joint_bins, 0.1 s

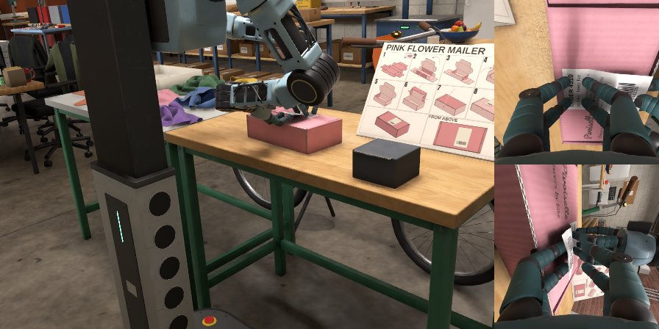R joints 29 20 -97 103 -42 -93 101, 402 -22 932, 94 -7 -34, 34 -2 94, 17, tips 18 -20 131, 19 14 130, -19 15 131, -19 -18 131. L joints 64 2 -86 62 65 -80 57, 480 -30 911, 1 0 -100, -100 7 -1, 15, tips 18 15 131, 19 -16 131, -19 -16 131, -19 15 131. Torso joints 827. Base. Camera -612 -980 1282, 62 70 -35, 73 -68 -7

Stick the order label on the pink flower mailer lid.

128 128 128 128 128 128 128 38 128 128 128 128 128 128 128 128 128 128 128 128 128 128 128 128 128 128 128 65 128 128 128 128 128 128 128 128 128 128 127 127 128 128 128 128
